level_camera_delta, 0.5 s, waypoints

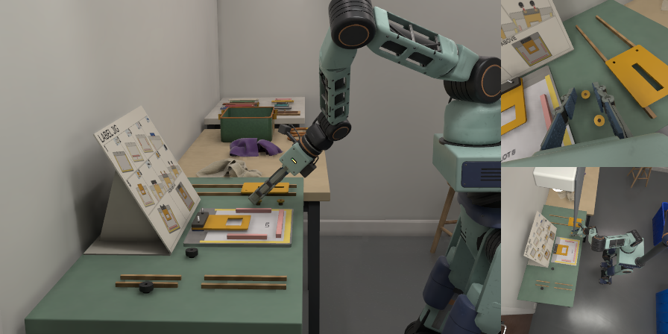R 15 483 1749, -67 70 24, 34 -1 94, 40. Base. Camera 514, 0 23 97, 100 2 0

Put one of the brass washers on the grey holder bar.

R500500500500500500460
